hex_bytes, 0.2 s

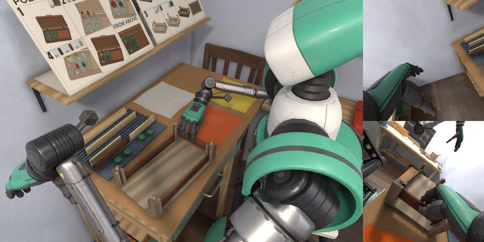R 47 710 735, -10 96 -25, -53 -26 -80, 2, tips 18 43 124, 23 61 127, 4 59 126, -12 60 121, -27 63 109. L -288 474 316, 0 100 0, 94 0 -33, 96, tips 15 12 123, 21 -106 124, 4 -106 125, -13 -107 122, -28 -104 102. Base. Camera 1585, 0 65 76, 100 0 0

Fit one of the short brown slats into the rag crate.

7F97E186C800800800FFF800800800800800800800800800800800800800800800800800800800800800000800800800800800800800800800800800800800800800800800800
